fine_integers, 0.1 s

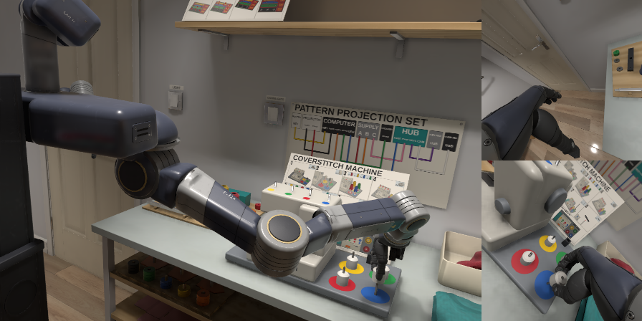R 372 -695 99, 0 0 -100, 100 7 0, 22, tips 15 27 124, 24 63 126, 6 66 125, -10 43 56, -22 42 50. L 488 270 251, 0 0 -100, -86 -50 0, 96, tips 15 12 123, 21 -106 124, 4 -106 125, -13 -107 122, -28 -104 102. Base. Camera -527 -616 579, 92 31 -25, 34 -94 6
37174,-69536,9908,-21381,-22964,47,2190,1502,2734,12423,2404,6289,12579,617,6558,12525,-1010,4272,5579,-2172,4181,5041,48838,26973,25131,-27223,15670,-6,9600,1505,1200,12308,2111,-10565,12424,396,-10619,12530,-1255,-10690,12154,-2815,-10438,10222,0,0,0

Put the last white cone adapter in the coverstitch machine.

37151,-69566,9582,-21415,-22954,57,658,1567,4011,12115,2308,5712,12394,600,5860,12248,-1029,4295,5548,-2130,4181,5040,48838,26967,25130,-27220,15669,-23,9600,1504,1197,12309,2112,-10564,12424,395,-10617,12531,-1257,-10692,12153,-2816,-10436,10223,-15,-9,-1
